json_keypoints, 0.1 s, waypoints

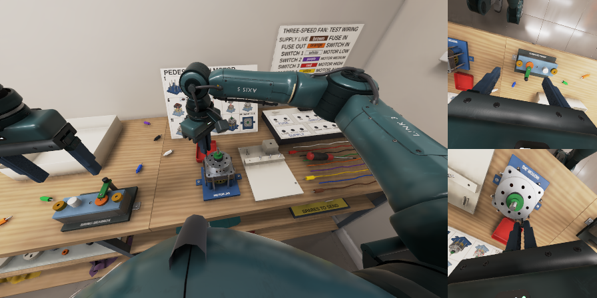R 450 -12 135, 0 -1 -100, -71 71 -1, 8. L 333 260 231, 1 -1 -100, -1 100 -1, 88. Base. Head -10 45. Camera 110 -13 470, 70 -12 -71, -17 -99 0
{"right": {"points": [449.8, -11.0, 255.2, 460.2, -21.6, 135.3, 440.6, -1.9, 135.1]}, "left": {"points": [332.8, 261.4, 351.3, 333.1, 314.2, 230.9, 333.8, 206.6, 231.8]}, "base": [0.0, 0.0, 0.000], "head": [-0.166, 0.785]}

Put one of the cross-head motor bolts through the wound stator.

{"right": {"points": [449.8, -11.5, 253.2, 459.4, -21.4, 133.3, 441.2, -3.2, 133.1]}, "left": {"points": [332.7, 260.6, 351.4, 333.0, 313.4, 230.9, 333.7, 205.8, 231.8]}, "base": [-0.1, -0.7, 0.001], "head": [-0.165, 0.785]}
